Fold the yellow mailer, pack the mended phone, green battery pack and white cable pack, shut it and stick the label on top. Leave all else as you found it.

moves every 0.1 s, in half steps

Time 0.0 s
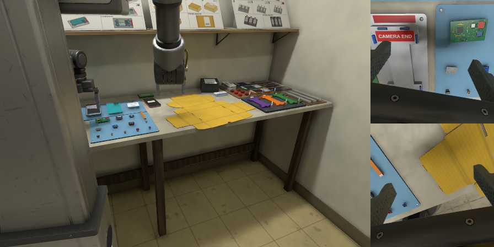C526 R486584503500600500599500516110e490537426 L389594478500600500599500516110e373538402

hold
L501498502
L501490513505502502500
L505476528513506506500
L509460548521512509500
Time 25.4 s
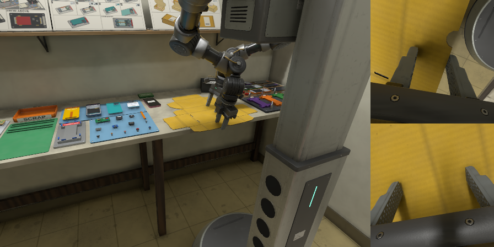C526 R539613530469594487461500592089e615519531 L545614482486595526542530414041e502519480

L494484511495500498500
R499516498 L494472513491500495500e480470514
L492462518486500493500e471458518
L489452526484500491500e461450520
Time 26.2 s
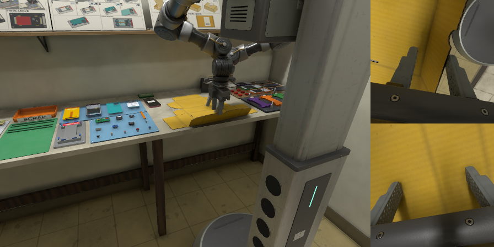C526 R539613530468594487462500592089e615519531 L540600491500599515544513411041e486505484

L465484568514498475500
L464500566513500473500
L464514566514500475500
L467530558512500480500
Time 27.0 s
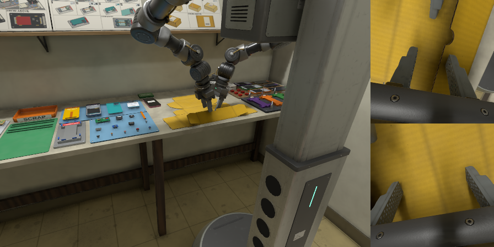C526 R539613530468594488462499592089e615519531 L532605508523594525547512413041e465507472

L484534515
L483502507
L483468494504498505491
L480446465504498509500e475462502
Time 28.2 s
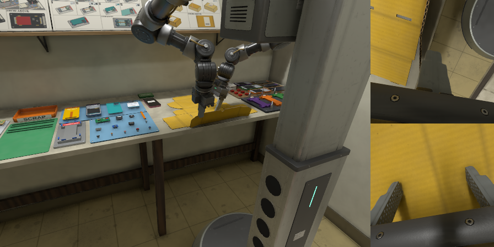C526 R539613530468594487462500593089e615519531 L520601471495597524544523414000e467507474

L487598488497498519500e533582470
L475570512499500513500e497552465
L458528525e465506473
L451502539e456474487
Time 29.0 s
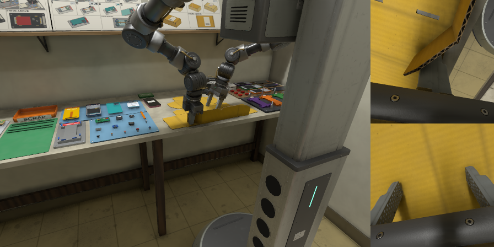C526 R539613530468594487462500593089e615519531 L510613484497598520545519413000e460510466

L517500569491502462500
L538500562493504460500e484488493
L552498555493506460500e497496499
L566498536494506470500e516508509
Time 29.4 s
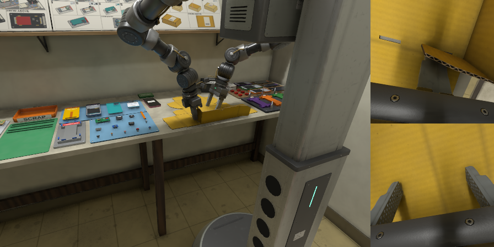C526 R539613530469594487462500593089e615519531 L517612495522596514545503411000e456508464

L571500517497502482500e529518514
L570502498e533518517
L559500487
L541500484
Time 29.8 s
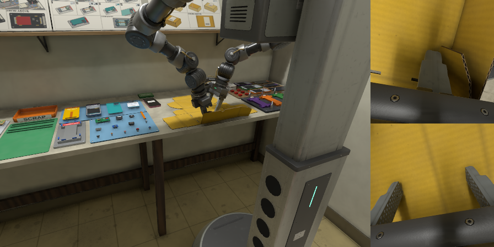C526 R539613530468594487462500593089e615519531 L531612495527595514544500410000e462511467

L524500484
L511502489
L500502500
L474500526495500504500
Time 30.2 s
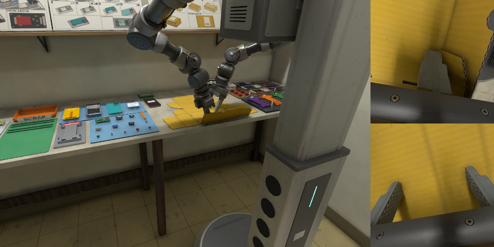C526 R539613530469594487462500593089e615519531 L532612493527595514545500410000e463512468

L444496548492500512500
L418494552491500516500
L405496538491500516500e489460515
L395498518491500516500
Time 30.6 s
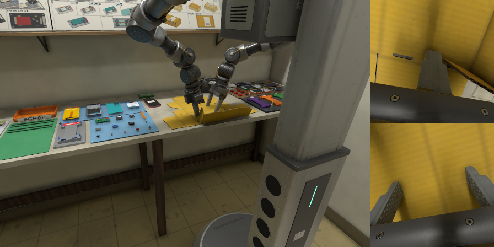C526 R539613530468594487462500593089e615519531 L516611502517598508545500411000e462506471

L396496509491500516500
L393498508491500516500
L399500521491500516500
L408510539491500516500
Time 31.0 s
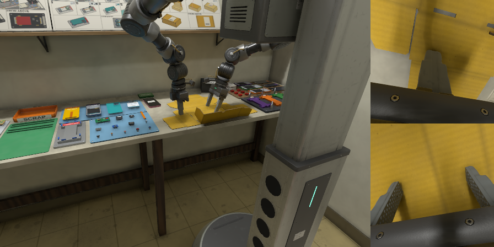C526 R539613530469594487462500593089e615519531 L496611504506600503545500410000e458501470

L423518550491500516500
L451522539
L481520516498500505500
L497516503
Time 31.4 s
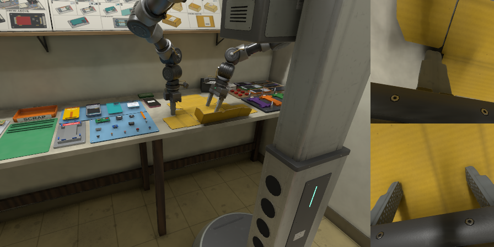C526 R539613530468594487462500593089e615519531 L487614510500600499545499410000e463502474

hold
L499504503
hold
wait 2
L504502509500502500500e510494509
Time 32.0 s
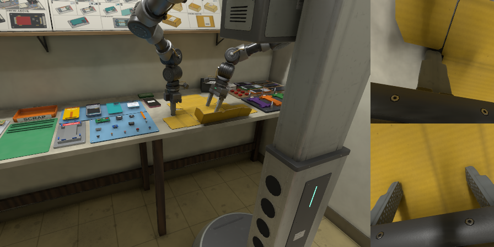C526 R539613530468594487462500593089e615519531 L487615510500600500545500411000e464503474

L508500514
L510494513500502500500
L505492507
L505492507
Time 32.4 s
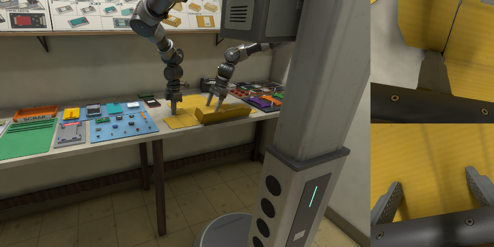C526 R539613530469594487462500593089e615519531 L488614512499600499544500410000e465501475

hold
hold
L505500507
hold
L502500506
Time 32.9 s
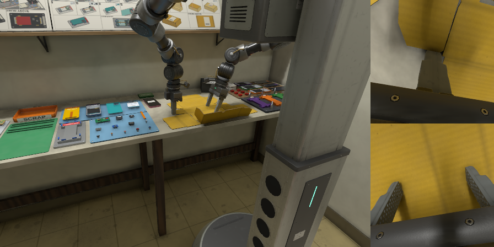C526 R539613530469594487462500593089e615519531 L488614512499600499544500410000e465501476

L494502500
L491506499
L493512499
L501512502
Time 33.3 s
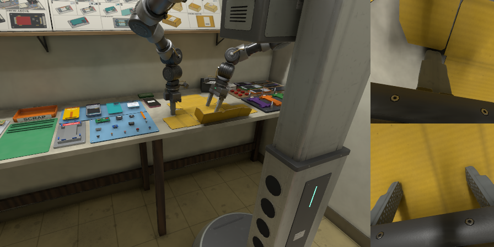C526 R539613530468594487462500593089e615519531 L487615511500600500544500410000e464501475

L509506505
L509500507
L509500507
L509498507
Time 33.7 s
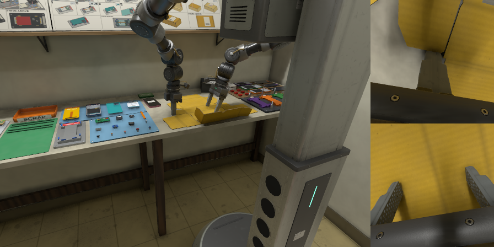C526 R539613530469594487462500593089e615519531 L488615512499600499544500410000e466502475

L509494507
L509484507
L512476508
L518464512501502497500
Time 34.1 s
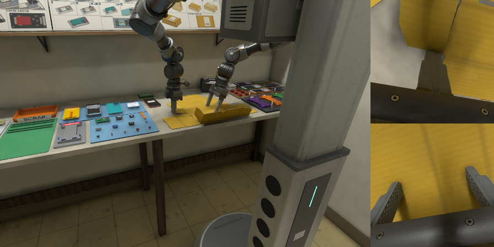C526 R539613530469594487462500593089e615519531 L488611512499600499544500410000e465500476

L526456516
L536452520502500495500
L544456523504500490500
L551468525507500484500
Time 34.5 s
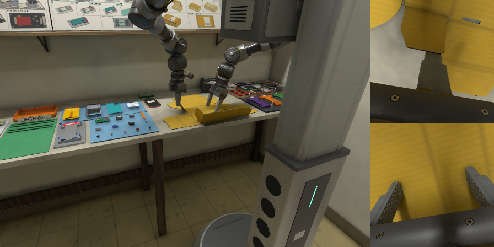C526 R539613530468594487462500593089e615519531 L495602515502600501543500410000e464495477

L554478528508500482500e500490504
L560492532508500482500
L564506535508500482500
L562524531508500482500
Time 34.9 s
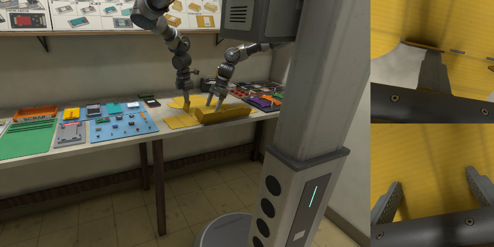C526 R539613530468594487462500593089e615519531 L507601521514599507543500410000e466495478

L557536529510500481500
L546548523509500484500
L531552518
L517546510
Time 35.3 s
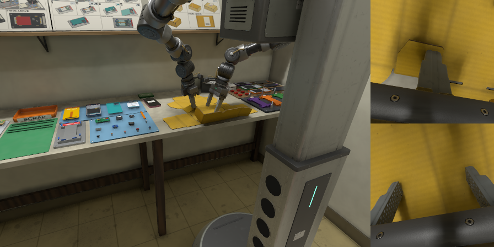C526 R539613530469594487462500593089e615519531 L516610525523597511543500410000e471504478

L509530505
L493498499
L477464492499500503500
L454444482496500510500e456446498
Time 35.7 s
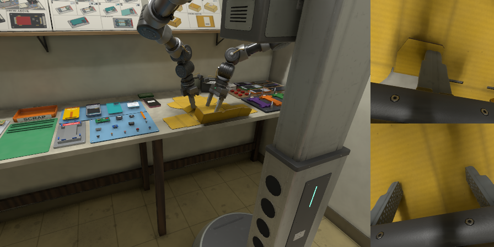C526 R539613530468594487462500593089e615519531 L514608524521597511543500410000e471504477

L435444472490500519500e463438504
L424464455488500520500e462450496
L418488436491500514500
L415508416494500511500
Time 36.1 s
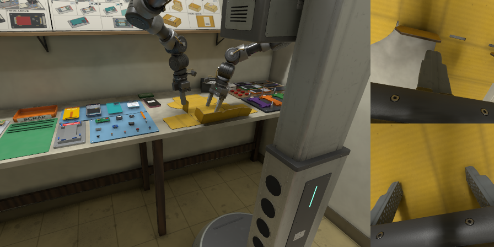C526 R539613530468594487462500593089e615519531 L499602514510599505543500410000e461495476

L416516409495500509500
L423522404495500509500
L430526405495500509500e446502446
L441536405495500509500
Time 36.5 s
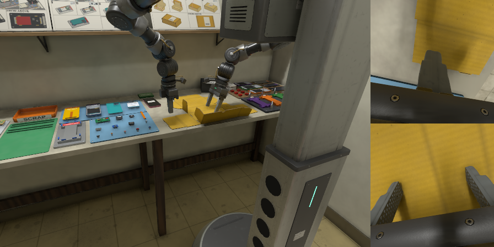C526 R539613530469594487462500593089e615519531 L484606494504600502543500410000e448495464

L452548412495500509500
L467552429495500509500
L484538465
L495522493
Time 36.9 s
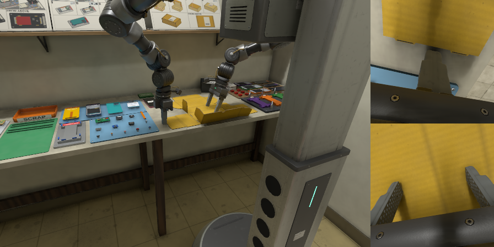C526 R539613530469594487462500593089e615519531 L478614483499600500543500410000e445500457

L501512504
L501506502
hold
hold
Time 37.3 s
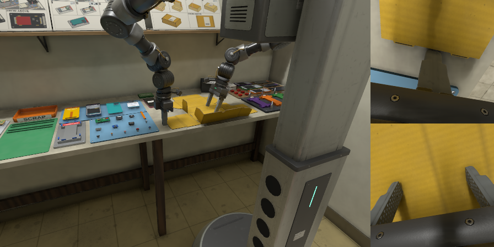C526 R539613530469594487462500593089e615519531 L479615483499600500543500410000e445501457

L504502505
L510500509
L510494509
L504490505
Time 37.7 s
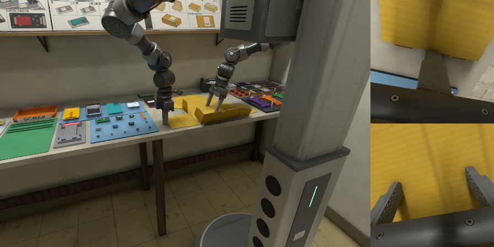C526 R539613530469594487462500593089e615519531 L479614483499600499543500410000e446501458

L499496503
L493510499
L498512501
L507506506
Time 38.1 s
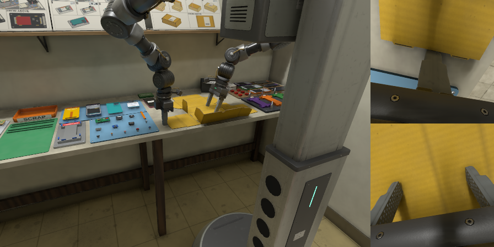C526 R539613530469594487462500593089e615519531 L479615483499600500543500410000e445501457

L510496509
L507490506
L509476507e496480506
L513466510501500497500e492470507
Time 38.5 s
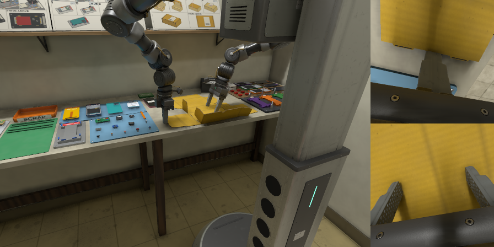C526 R539613530469594487462500593089e615519531 L480612483498600499543500410000e446500458

L520456513503500492500
L528454517506500487500
L536458520507500484500
L541466522507500484500
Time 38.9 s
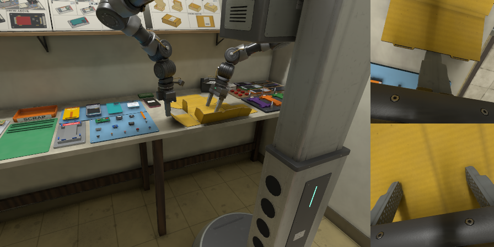C526 R539613530469594487462500593089e615519531 L484604486505600502543500410000e443494458

L544472523507500486500
L544480523506500487500
L539504521506500487500
L531530518505500485500
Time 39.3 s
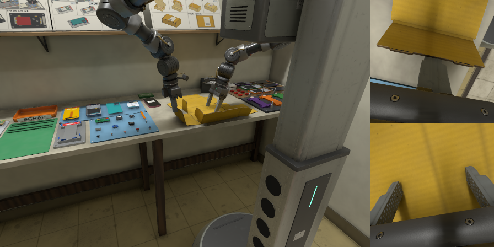C526 R539613530468594487462500593089e615519531 L492602489513599506543500410000e443494458

L520550512507500486500
L512556508507500486500
L512556508507500486500e504538483
L518560508505500485500
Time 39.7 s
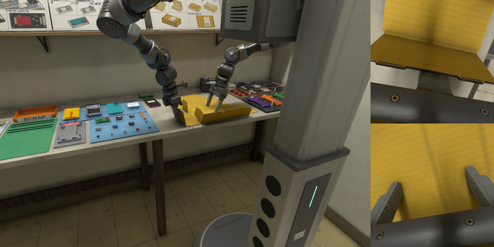C526 R539613530469594487462500593089e615519531 L494612490522597511543500410000e443501454

L513530512506500487500
L510504509506500487500
L512490508507500486500
L512480508507500486500
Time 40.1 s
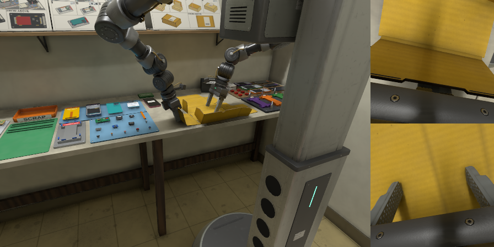C526 R539613530469594487462500592089e615519531 L495613491530594515543500410000e442504451

L517470510506500487500
L522462513506500487500
L528462517
L532468515
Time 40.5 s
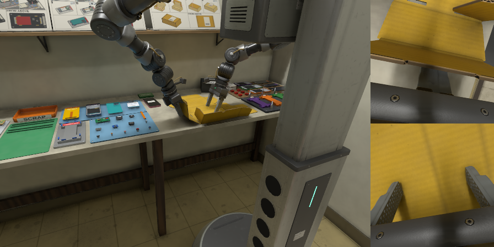C526 R539613530469594487462500592089e615519531 L499606493536592518543500410000e439502448

L540472520
L546476524
L551480529e525492540
L551488531
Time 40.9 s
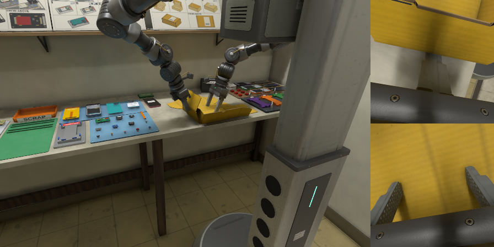C526 R539613530469594487462500592089e615519531 L508602497536592518543500410000e443501454

L546496535
L538502535
L523504530
L504502526
